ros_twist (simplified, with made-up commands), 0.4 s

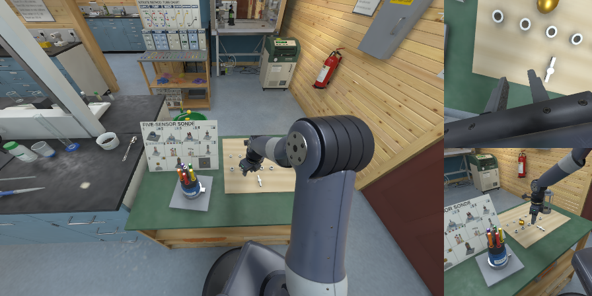R 424 307 125, 3 7 -100, 91 -41 0, 34. Base. Head 33 49. Camera 7 197 774, 56 36 -75, 54 -84 0

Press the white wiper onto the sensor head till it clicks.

twist: {linear: {x: 0.100, y: -0.132, z: -0.122}, angular: {x: -0.13, y: 0.09, z: -0.96}}
gripper: {position: 0.034}
cmd_vel: {linear: {x: 0.000, y: 0.000}, angular: {z: 0.000}}
head: {pan: 0.00, tilt: 0.00}
